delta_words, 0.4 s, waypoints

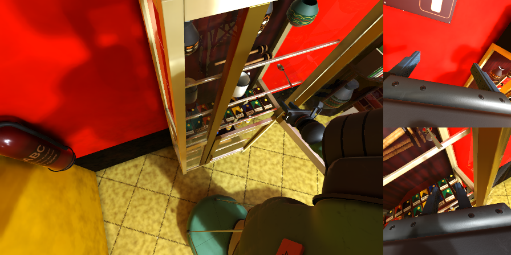R 459 704 433, -9 44 89, 99 12 4, 34. L -511 155 66, -5 7 100, 100 -5 5, 110. Camera 1743, 2 91 40, 100 -2 0

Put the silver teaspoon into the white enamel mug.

R right 10 up 64 away 19 tipaway 12 ccw 2 tipright 3 L left 1
